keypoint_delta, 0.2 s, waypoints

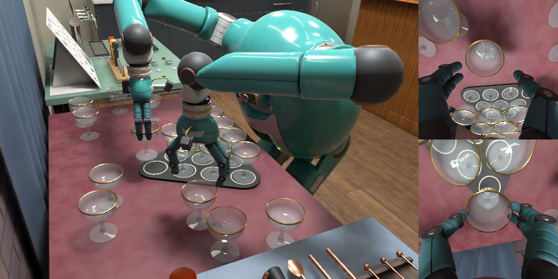R -173 431 831, -1 100 0, 16 0 -99, 71, tips 0 -45 145, 12 43 147, -12 43 147. L -21 440 628, 0 100 0, -95 0 32, 91, tips 0 55 145, 12 -54 146, -12 -54 147. Base. Camera 1290, 1 49 87, 100 -1 0

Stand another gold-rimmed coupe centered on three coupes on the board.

R517508497503500485498500513t500509499i500492499m500492499 L504510490492499493506499505t500500500i500501500m500500500 B500500500
